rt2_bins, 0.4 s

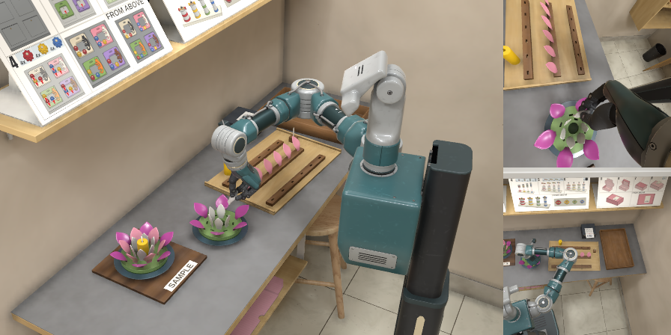R 449 -179 113, 40 4 -92, -76 -54 -36, 0, tips 15 39 124, 24 50 125, 5 52 125, -10 43 56, -22 42 51. Base. Camera -10 1113 1125, 25 -79 -56, -95 -30 0

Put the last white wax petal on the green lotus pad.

0 131 135 96 129 126 148 255 128 128 128 128 128 128 128 128 128 128 128 128 128 128 128 128 128 128
